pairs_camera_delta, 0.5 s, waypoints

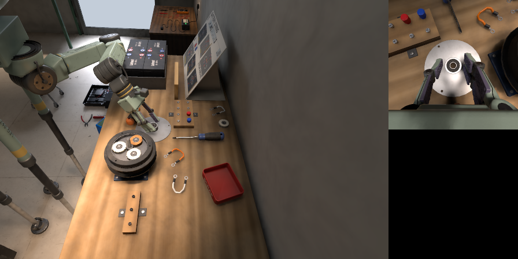R -166 -25 834, 51 70 49, -30 68 -66, 46. Camera 636, 7 -68 -73

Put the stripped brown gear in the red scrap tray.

position x=+1 y=-16 z=-20 rotation rx=+0.8 ry=-2.4 rz=-0.4
